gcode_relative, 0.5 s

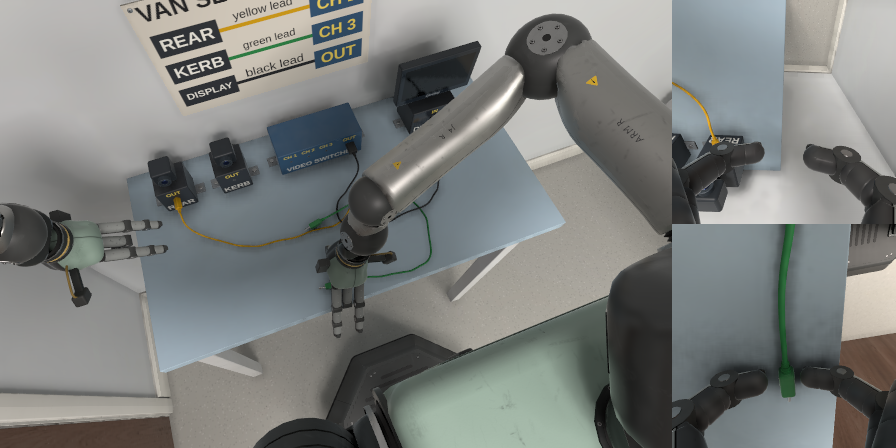R 359 124 1, -1 25 -97, -100 9 4, 24, tips 0 -22 128, 23 101 131, 0 20 130, -23 101 131. L 520 501 144, 25 -1 -97, 5 100 0, 29, tips 0 24 129, 23 -102 130, 0 -23 131, -23 -102 129. Base. Camera 138 181 824, 39 -12 -91, -35 -94 -3

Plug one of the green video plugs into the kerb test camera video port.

T1 G91 G1 X0.2 Y0.2 Z-0.8 A0.0 B0.0 C0.0 S15.4
T1 M100 (thumb) 0.0 4.1 -0.4
T1 M100 (middle) 0.0 -5.6 -0.8
T2 G91 G1 X0.0 Y0.0 Z0.0 A0.0 B0.0 C0.0 S29.2
